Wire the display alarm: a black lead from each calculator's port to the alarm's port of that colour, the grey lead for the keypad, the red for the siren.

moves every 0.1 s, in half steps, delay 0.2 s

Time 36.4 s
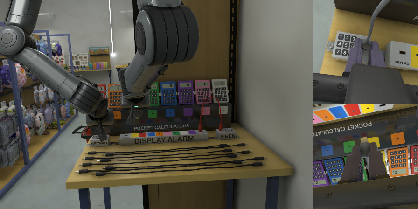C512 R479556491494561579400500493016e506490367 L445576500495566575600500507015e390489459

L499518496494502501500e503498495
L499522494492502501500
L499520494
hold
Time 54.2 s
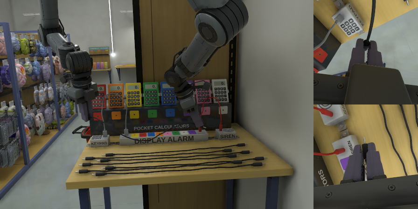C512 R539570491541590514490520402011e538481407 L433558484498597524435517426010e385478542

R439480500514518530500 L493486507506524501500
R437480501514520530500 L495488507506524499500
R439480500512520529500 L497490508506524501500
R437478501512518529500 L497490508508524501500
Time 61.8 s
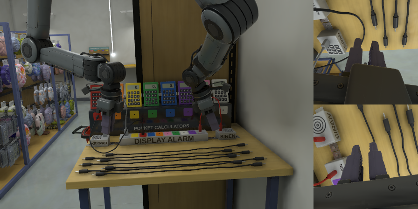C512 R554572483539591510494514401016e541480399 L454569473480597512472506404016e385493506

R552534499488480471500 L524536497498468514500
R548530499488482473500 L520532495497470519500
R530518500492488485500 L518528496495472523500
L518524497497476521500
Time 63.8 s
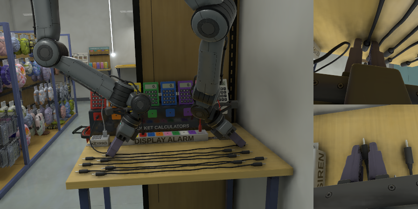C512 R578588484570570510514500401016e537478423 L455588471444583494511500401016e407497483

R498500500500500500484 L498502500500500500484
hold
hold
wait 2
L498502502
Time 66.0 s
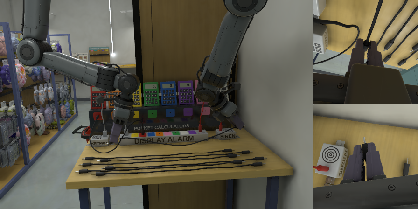C512 R577570489562571532545502411010e556463413 L459575475471596499520505402010e390496490

R503470510502464502500e525462478 L575470530516486471500
R504470512500464502500e520470469 L570472526516488469500
R503470510500464502500e515478466 L568474527516490468500
R502470512502464502500e513480466 L569474529514490468500
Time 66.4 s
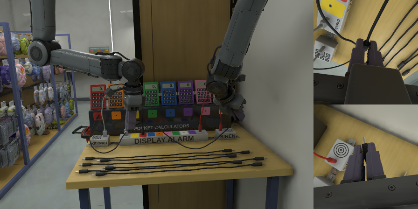C512 R578563491550572549568503427010e563453409 L475566482491599510533512406010e395496503

R504470512502464502500e513478474 L568474527514490470500
R504472512502464502500e511478478 L568474527514488470500
R502476514502464502500e507482481 L570474526514488468500
R500478514502466502500e507486491 L568476527514490468500
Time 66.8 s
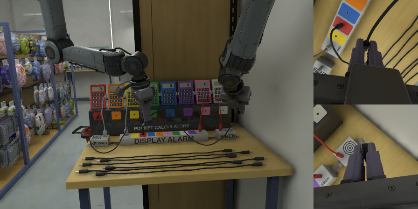C512 R578557493536572560584504445010e566448402 L489561487511597520542514410010e405494518

R498480516500466502500 L569478531514490470500
R497486525500464502500 L570480537514490470500
R491492552502464502500 L569488547514490470500
R483502579502466502500 L565500560514490470500
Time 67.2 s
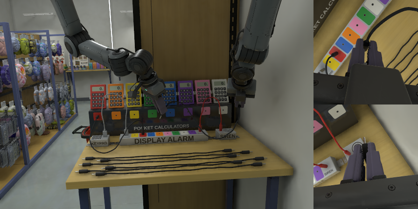C512 R578552497515571569596506473010e567444400 L506555494534588534554512417010e420487530

R477518592500468500500 L557520559516490469500
R478538586500474500500 L545540550516488468500
R485556565500484500500 L528566526514490470500
R490566544 L513582504512492472500e531528419
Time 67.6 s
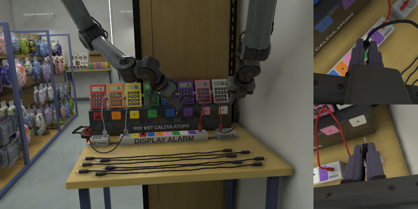C512 R576551510498570571600507497010e565446414 L519555505548575545562507422010e434482534

R495548533 L502570486507494481500e519526423
R496524529500502500500 L499544482503498492500e508520442
R501508520 L500522488e502510471
L499508494e501504492
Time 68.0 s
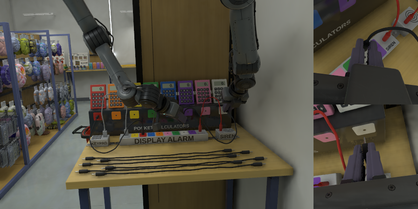C512 R572564524490570570599507508010e553459430 L525571509559557557569500428010e440486519

hold
hold
hold
hold
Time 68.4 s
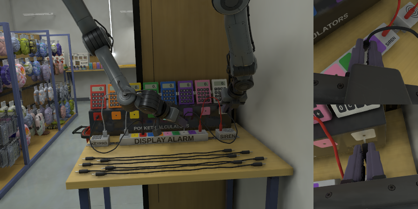C512 R572565527490571570600507507010e550460433 L525573507560556557569500428010e441487516

L500500500500498500500
hold
R500502502 L500504500
R501504508 L498508500
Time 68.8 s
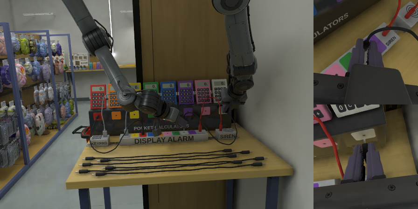C512 R572565527490571570600507507010e550460432 L525573507560556557569500428010e441487516

R500502512 L498512500
R500500514 L498514500
R501498518502500500500 L498516498500502502500
R499496522 L496518501
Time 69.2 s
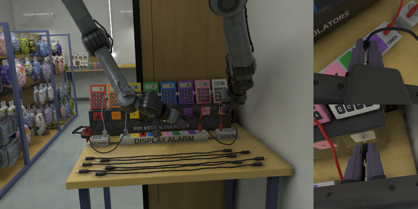C512 R572566528490571570599507507010e548462434 L525575507559556557570500428010e440488514

R500494526504502499500 L496518499499500504500
R500490530508502499500 L494518499497500506500
R499490533 L494520499
R499490533 L498514502
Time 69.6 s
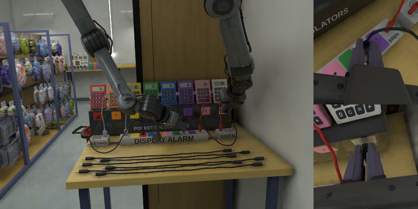C512 R572566530489570570599508507010e545463437 L525577507559556558570501428010e440489512

R500496516502500498500 L498510502498502502500
R502498502500500498500 L500504502498502500500
R502500498498502498500 L500500502498500498500
R502500498
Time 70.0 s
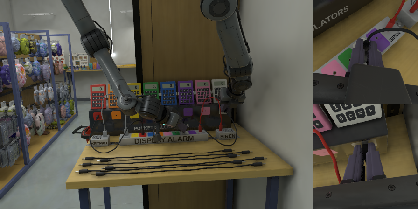C512 R572566531490570571599508507010e543464438 L525578507559556558570501428010e440489511

hold
hold
R502502498500500500510 L500500502500500500510
R502502498500500500506 L500500502502500500506
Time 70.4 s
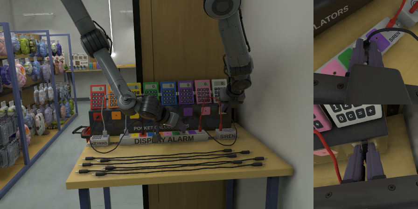C512 R572566531490571570600507507010e545463437 L525578507560557557569499428010e440489511

hold
hold
hold
hold
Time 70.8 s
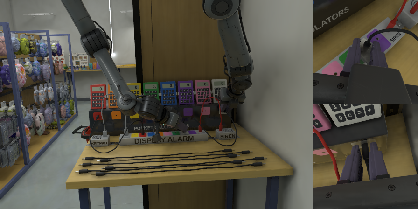C512 R572566531490571570600507507016e545463437 L525578508560556558569500428020e440489511

R501500490 L495496495498502502500
R505498451 L474478475494504513500
R508496410 L454462460491508521500e483486567
R509494392 L447464453489510524500e479484566
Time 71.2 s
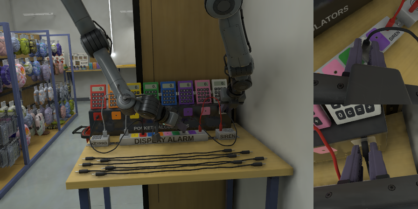C512 R572566530490571570600507507016e546462436 L524578507560557557569500428016e440489512

R509492394500502500500 L441472456490512528500
R515480403498516502500 L438480458488512530500
R520466414498528502500e536462400 L440486458486512530500
R514464425498534500500 L440490458486512530500
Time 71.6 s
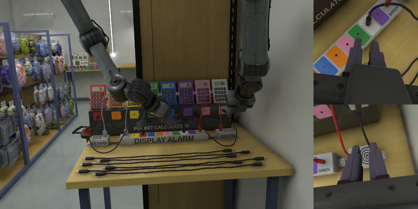C512 R575564506493571570600507504016e560455417 L511570496550573546561507421016e435486525

R503472433496536501500 L436492459488512530500
R491482451496536503500 L436492461488512530500
R483492464496536503500 L438490462486512530500
R474500471496536503500 L438490460486514530500
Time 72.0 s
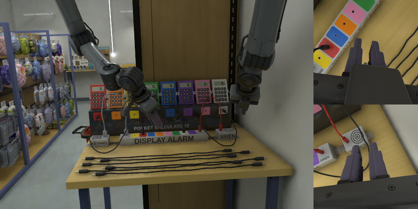C512 R577557489511573568597507477016e566447397 L497567487535587534552512415016e423488529

R468506472496536501500 L438492460486514530500
R470508474496538501500 L438496464488512530500
R473510478496538501500 L439500466488512530500
R475512481496536501500 L441504468486512530500
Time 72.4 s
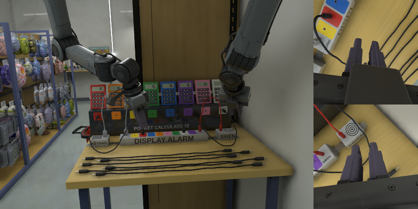C512 R572557484526575561588507454016e565448390 L485565479519596523541513410016e407492522

R475516481496536501500 L441510470486512530500
R475522481496536501500 L442516472488512530500
R475524483496536501500 L444522476488512530500
R475528483496538501500 L443528480488514530500
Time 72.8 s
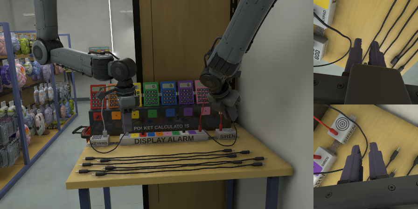C512 R565560478543577547569506428016e562454390 L470567472495599510527511404016e394495508

R476534485496538501500 L441534480486514530500
R474538486496536501500 L437540481486514528500
R476540487496536501500 L439542482486514526500
R476542489496536501500 L447536485488512530500
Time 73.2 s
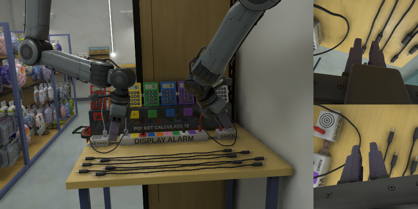C512 R560566475552578533549504413016e556463393 L458572467475597503516507402016e389495494

R478544489496536501500 L460526489492510529500
R480542489496538501500 L481514495496504517500
R481536491496534501500
R487522496498518500500 L498500502500500500500
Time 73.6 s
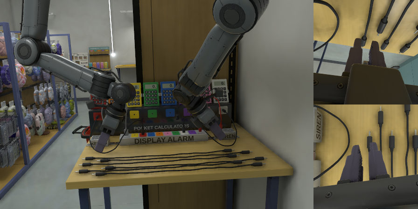C512 R555577472559579513519502402016e547475398 L446581464453588497506500400016e390496485

R498506498498506500500
L504500497
hold
hold
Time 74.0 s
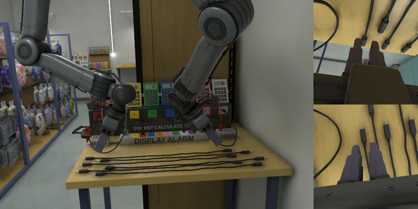C512 R553580471560580503506500400016e540480400 L446581464453588497506500400016e391496484

R502502502 L496502501
R521512505503500490500 L480512501498498502500
R538522509503498479500 L462522499499498504500
R538522511501498480500 L462526501499498508500
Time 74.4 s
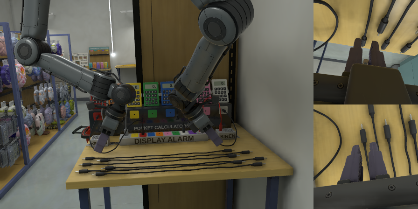C512 R554581471561579504506500400016e539481401 L445581464453588497506500400016e391496484

R527520506500500488500 L476522501499498510500
R518520501501500494500 L490518499500500514500
R510518499 L494516499500502516500
R502512500 L498508498500500512500
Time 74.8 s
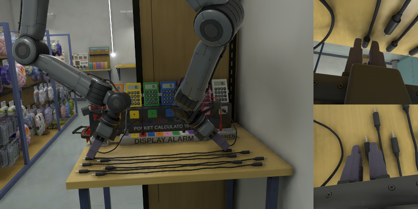C512 R561586473570571505507500400016e538481409 L438587464447585496508499400016e390495483

L500502500501500504500
hold
R498502500500500500484 L500502500500500500484
hold
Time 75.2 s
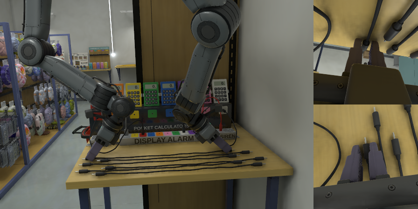C512 R562588473571570505507500400016e536482411 L438588464441581496507500400016e395496482

hold
R498502500500500502500
hold
hold
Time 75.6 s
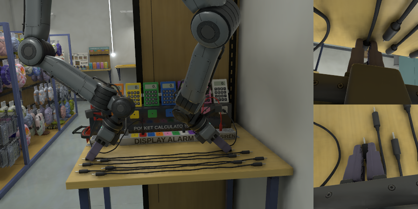C512 R562588473571570505507500400011e536482411 L438588463441580496507500400011e395496482

hold
hold
Re505496505
Re510490513
Re512488516
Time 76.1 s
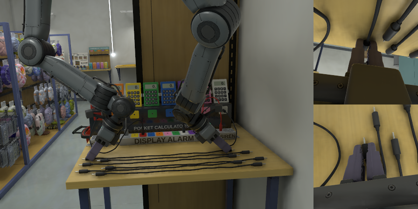C512 R562588473571571505507500400011e536482411 L438588463441580496507500400010e395496482

Re511488519
R497490505503504506500 L499494506499502492500
R491464511508510517500e528484472 L500476512497510478500
R486446516514514524500 L500462514496516470500
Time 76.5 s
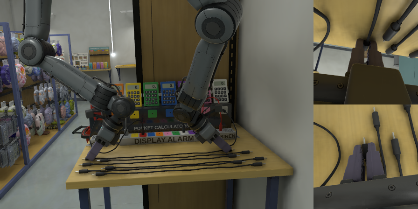C512 R562588473570571505507500400011e539479414 L438588463441581496507500400010e395496482

R484440518514516526500 L504458514496516468500
R476448517514516526500 L506456515494518471500
R470458518514516526500 L507452519493526477500
R464468517514516526500 L509454523496530482500
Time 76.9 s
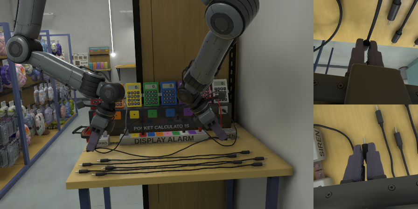C512 R558576476557582505495510401011e544477405 L439580467460592499495496400010e382493488

R458474516516516526500 L514464524498534488500
R454478515516516526500 L515470522501536492500
R452480515514516526500 L515472520499536494500
R450482517514516526500 L515474522499536494500
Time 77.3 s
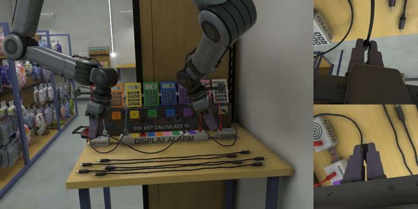C512 R550570480542590509482518403011e539481396 L441571471472596503474495404010e374491496

R448482517514516526500 L516474524499536492500
R450480517514516526500 L516474524499536492500
R448480517514516526500 L517474522501534492500
R448482517514516526500 L517476522501534492500
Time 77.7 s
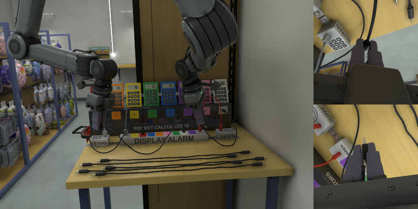C512 R538565484522596516464523410011e529487391 L445564477480598510445497417010e374490504

R450482517514516526500 L519476522501536494500
R450480517514516526500 L517474522503536494500
R450480515514516526500e465512499 L519474522503536494500
R448480517514516526500e471510498 L517476524505536495500
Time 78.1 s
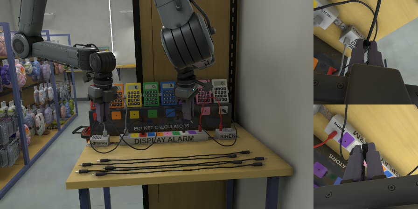C512 R527560487505597525448524418011e517492390 L449559482489598515424502435010e375489510

R448480517514516526500 L515480522506536497500
R446484522514516528500 L514482526506536499500
R449486527516516528500 L513484533508536499500
R453492537516516526500 L513490547510534501500
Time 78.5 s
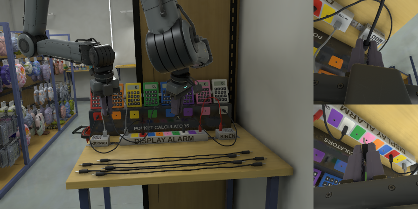C512 R515556491489593535434520428011e509495390 L452554487498598521409507459010e376487518

R453498553514516526500 L508500570514532502500
R458512560514516526500 L502514583519528505500
R468532557516516526500 L500526585523524507500
R479554537516516526500 L500542569525518509500
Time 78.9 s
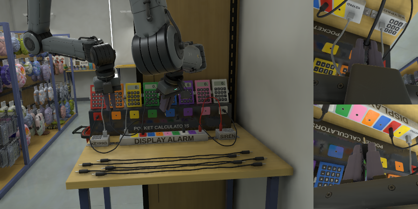C512 R504555501476585548422512439011e502497392 L454552499503595530402508485010e378485526

R490576512516516526500 L497560553526504511500
R497578492511514521500 L498558541526496511500
R501558482505508509500 L498534531525496509500
R502534486502504502500 L497512525521498507500
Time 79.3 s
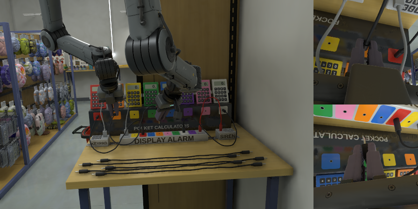C512 R500568507466573560414501450011e498497397 L454563514500588548400503495010e390481539

L498502512510498503500
hold
hold
hold
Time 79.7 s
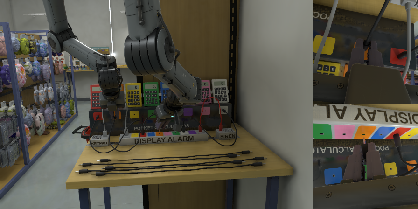C512 R500574505466571562412500452011e497497397 L453566518496581559400500493010e398483539

R500506498 L501500504
R500512500498498502500 L501500508
R500514500 L500500514
R502514500 L501500518502500502500
R500518498498502498500 L499498518
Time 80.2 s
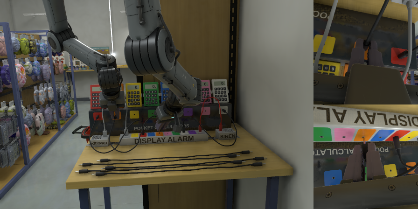C512 R500576505465571562413499452011e498497398 L454566519496581558400500493010e397483539

R499522496 L499498524504500499500
R501522492494500499500 L498496529506500499500
R501526490492500497500 L499496533510498501500
R499526492 L499498533
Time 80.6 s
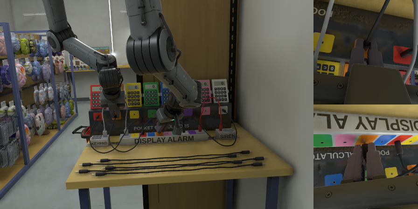C512 R500578505466571562412500452011e498497399 L453566521496581558400500493010e397482540

R497520494 L499500524
R498510498496500501500 L500500512502500500500
R498502500500500502500e494500501 L502500500496500499500
R498498500e494500501 L502500498
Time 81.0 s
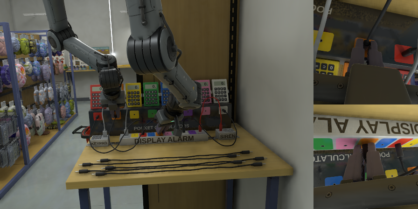C512 R500579505466571562412500452011e498497400 L453566523495580560400500493010e397481541

Re498500502
hold
hold
R498498502502500502510 L502500498500502500510
